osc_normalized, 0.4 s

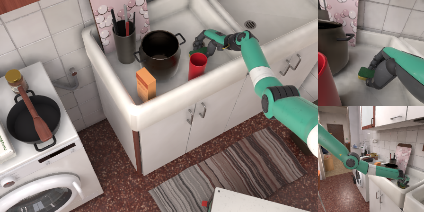R 482 -656 26, 39 14 -91, 58 -81 12, 30, tips 21 31 154, 30 81 155, 6 82 155. Camera 420 352 1272, 12 -48 -87, -97 -26 1

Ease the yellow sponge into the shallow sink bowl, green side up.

[0.000, 0.000, 0.000, 0.000, 0.000, 0.000, 0.02, -0.001, -0.100, -0.004, 0.000, 0.111, 0.004, -0.001, 0.110, 0.007]
